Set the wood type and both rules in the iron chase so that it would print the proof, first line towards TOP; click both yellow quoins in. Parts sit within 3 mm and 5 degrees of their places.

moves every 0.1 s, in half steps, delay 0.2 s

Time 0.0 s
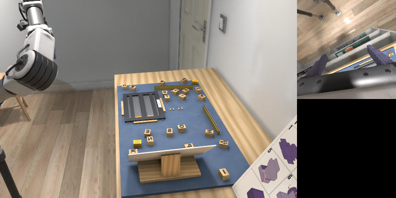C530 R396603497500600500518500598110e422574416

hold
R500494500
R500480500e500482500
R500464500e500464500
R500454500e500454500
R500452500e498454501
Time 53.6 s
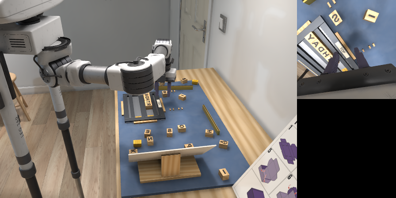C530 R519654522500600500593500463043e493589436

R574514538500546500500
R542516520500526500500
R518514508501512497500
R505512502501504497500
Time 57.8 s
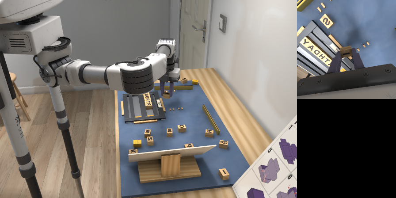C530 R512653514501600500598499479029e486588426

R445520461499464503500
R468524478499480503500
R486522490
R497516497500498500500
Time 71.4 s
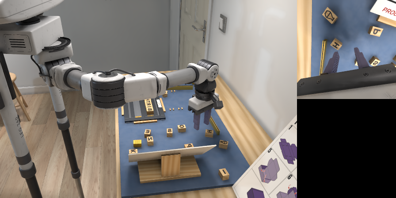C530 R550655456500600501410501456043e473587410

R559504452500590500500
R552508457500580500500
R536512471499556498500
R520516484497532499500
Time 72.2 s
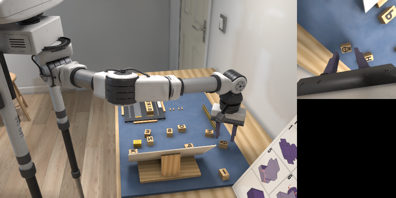C530 R566659443500600500407500536043e480590417

hold
R499508498
R497516499
R497520499
R500520500
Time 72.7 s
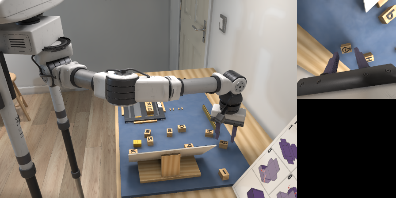C530 R566660443500600500407500536043e480591417

R500516500
R501510502
R500504500
hold
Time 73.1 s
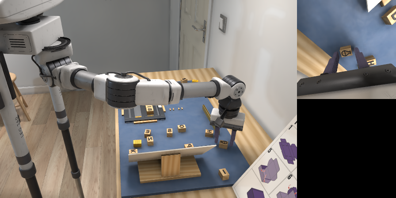C530 R566664443500600500407500536043e480593417

R500500500499502498481
hold
R500498500500500500500
hold
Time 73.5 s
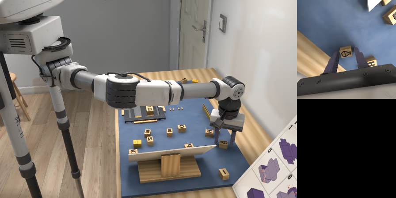C530 R566664443501600500407501536043e480592417

R500500500
hold
R500500500500500500493
R500500500500500500504
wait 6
R500490500
R500476500
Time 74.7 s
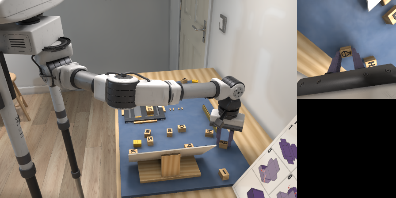C530 R566664443501600500407501536029e480592417

R495464504500494500500
R486460514500484500500
R468462534498462501500
R448470556498438501500
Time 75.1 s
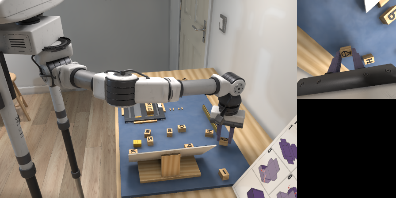C530 R565659443501600500406501533029e479589416

R433484570500420500500
R425496580501410502500
R422500583501404502500e486502486
R420502584501404502500e489506489
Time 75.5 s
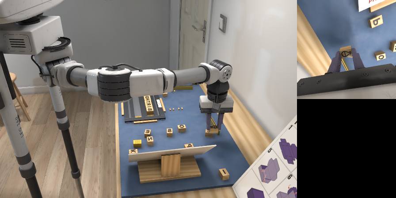C530 R553653456502600499401501484029e474585412

R420502584500406500500
R420500584498404501500
R422498583498404501500
R423500585501406502500
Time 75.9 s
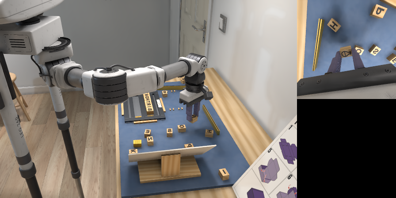C530 R536654475502600499437500422029e473585411

R423502585501406502500
R420500584501404502500
R420500584501404502500
R422500583501406502500
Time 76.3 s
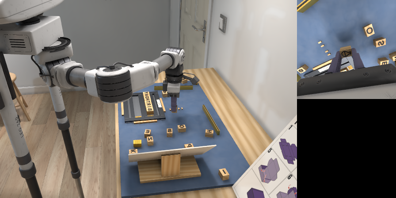C530 R519654493502600499505499400029e477585415

R422500583500406500500
R422500583500404500500e544512554
R422500583501404502500e547516561
R422502583501406502500
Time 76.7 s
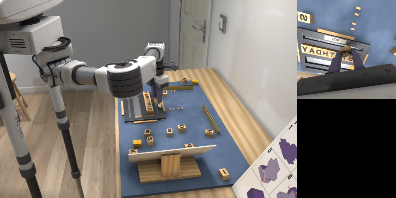C530 R501653512502600499570498429029e486586426

R425506580500412500500
R434512570500422500500
R454518547501444502500
R474524527501468502500
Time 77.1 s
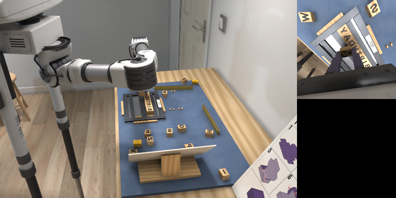C530 R485654529501600500600499490029e495588443

R490522512500486500500
R497516503500496500500
R500508500
hold
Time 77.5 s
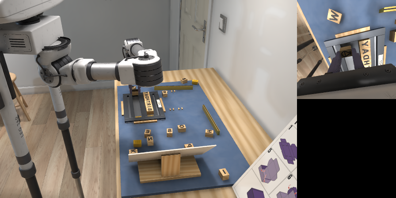C530 R480659535501600500599499513029e498591448

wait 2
R500500500
R501504502
R500508504
R500508504
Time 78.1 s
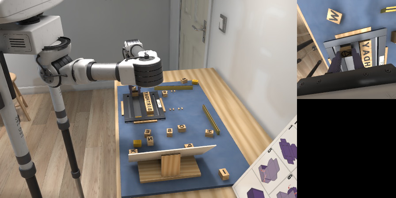C530 R480660535501600500599499512029e498591448

R501510502
R499510503
R499510503
R501508502
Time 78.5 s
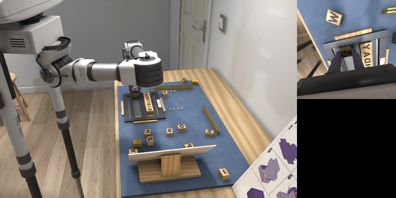C530 R480662536501600500599499512029e498592449

R501504502
R500504500
R500504500500500500510
R500502500500500500508
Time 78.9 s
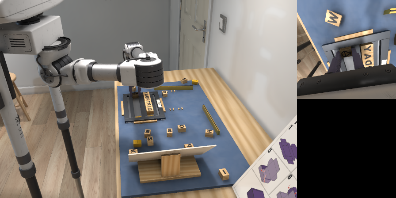C530 R480663536501600500599499512029e498593449

hold
hold
hold
hold
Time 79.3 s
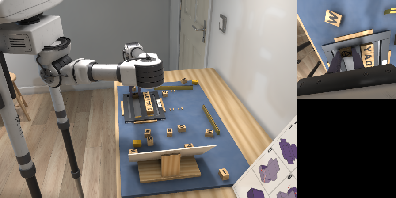C530 R480663536501600500599499512039e498593449

hold
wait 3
R500492500
R500482500
R503470501500504500500
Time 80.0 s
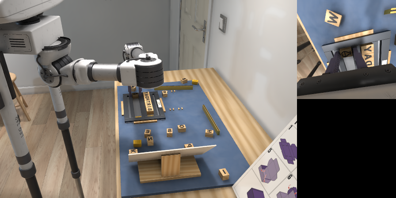C530 R480663536501600500599499512037e498593449

R509464501500514500506
R527468503500534500500
R543478505500552500500
R557488509500568500500
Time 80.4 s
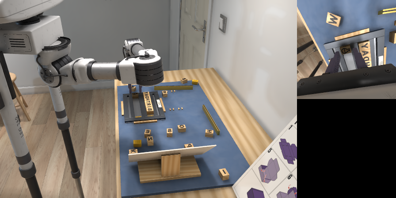C530 R481657536501600500600499504037e498589448

R563496508500578500500e500500500
R564500510502582499500
R564500510502582499500
R566500509500580500500
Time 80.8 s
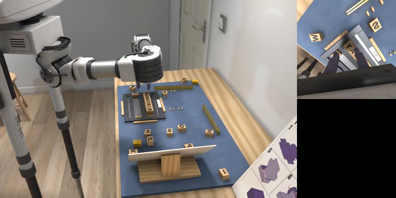C530 R494655538500600500588500453043e498588448

R563500508500580500500
R560504507500576500500
R554508507500568500500
R539512507499550498500
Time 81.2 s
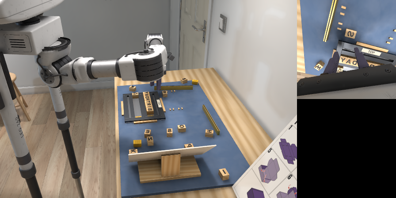C530 R508655540500600500545500411043e498587451

R523516504499528498500
R509514501500512500500
R502510499
R500506500
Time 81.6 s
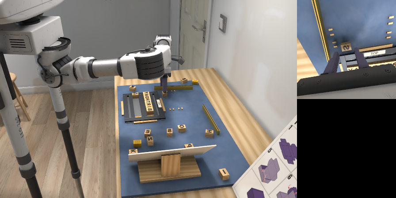C530 R515657541501600500514500401043e499588453

hold
hold
hold
R500510500
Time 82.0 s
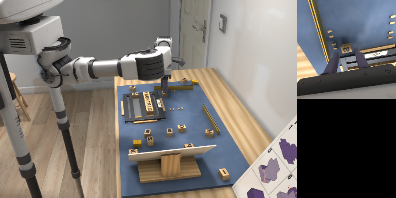C530 R515658541500600500514500401043e499588453

R500520500501500497500
R500524500
R500520500500500500500
R500514500
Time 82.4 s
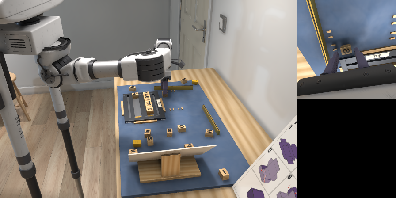C530 R515662541502600500514500401043e499590453

R500510500
hold
hold
R500500500500500500481
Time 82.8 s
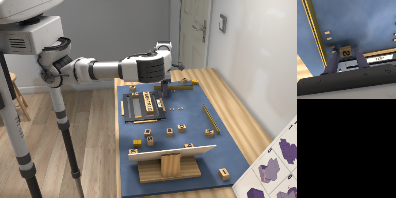C530 R515664541501600500514500401043e499591453

hold
hold
hold
hold
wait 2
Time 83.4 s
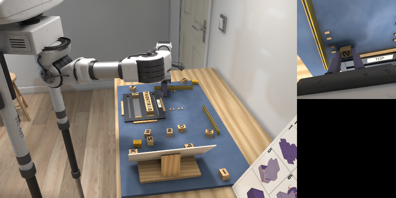C530 R515664541501600500514500401029e499591453

R500500500500500500493
R500500500500500500504
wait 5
R500488500
R500476500
R496464500500496500500e497490493
R490458497500488500500
R475464490500466500500
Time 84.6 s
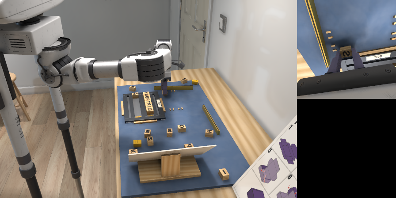C530 R515660541501600500515500401029e499589453

R458472486500446500500
R446484482500432500500
R439494480500422500500
R437500479498418501500
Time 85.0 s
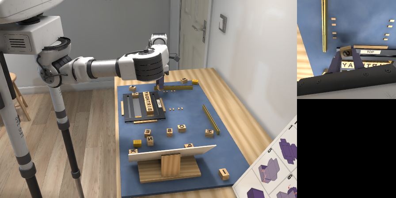C530 R507653538501600501549500413029e497587448

R437502479498418501500
R438502478498418501500
R438502478500420500500
R441506480500424500500
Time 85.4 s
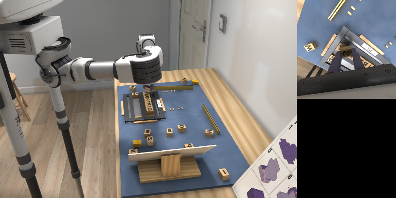C530 R493653533501600500591499459029e496587444

R446512482498432501500
R463518486499452503500
R478524493499472503500
R490522497500486500500
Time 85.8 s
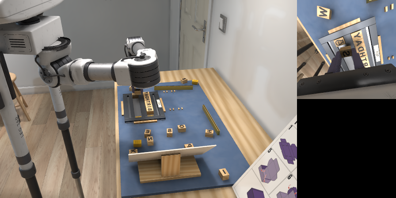C530 R482656530501600500600499506029e495589441

R498516501
R500508500
hold
hold
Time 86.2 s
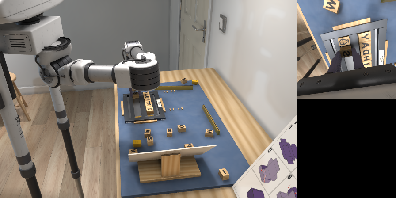C530 R480660529501600500599499513029e495591441

hold
R501502502
R500506504
R500508504
R501508502
R501510502
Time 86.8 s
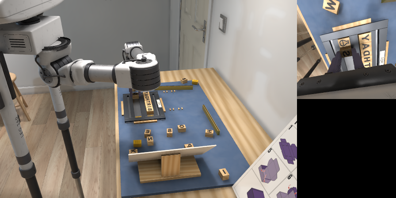C530 R480661530501600500599499513029e496591442

R499510503
R499508503
R501506502
R501504502
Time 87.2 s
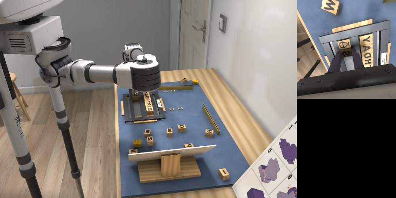C530 R480663530501600500599499513029e496592443

R500504500500502500510
R500504500500502500508
hold
hold
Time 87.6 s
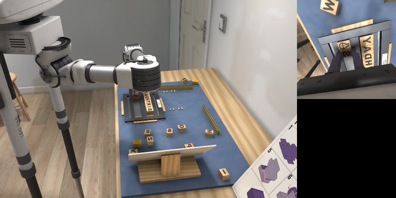C530 R480663531501600500599499512029e496593443

hold
hold
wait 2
R500490500e499502498
R499480498500498500500
